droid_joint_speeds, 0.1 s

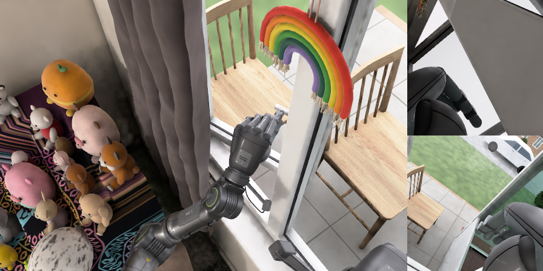R joints 144 9 12 17 -114 26, 592 55 1618, 0 0 -100, 100 0 0, 114, tips 18 -13 147, 25 124 148, 5 125 149, -15 125 145, -33 123 122. L joints 46 39 105 -27 -46 46, 805 467 1369, 92 37 -10, -9 -5 -99, 9, tips 19 -35 148, 19 -69 148, 8 -53 75, -12 -51 66, -26 -50 61. Torso joints 696. Camera 361 46 2291, 25 46 -86, 83 -56 -6

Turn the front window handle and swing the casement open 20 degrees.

[0.00, 0.00, 0.00, 0.00, 0.00, 0.00, 0.00, 0.000, 0.000, 0.000, 0.000, 0.000, 0.000, 0.000, 0.000, 0.000, 0.000, 0.000, 0.000, 0.000, 0.000, 0.000, -0.23, 0.22, 0.69, 0.18, -0.58, -0.01, 0.82, -0.006, 0.016, 0.000, -0.003, -0.037, 0.001, -0.005, 0.005, 0.032, 0.000, 0.016, 0.022, 0.005, 0.007, 0.017, 0.000]
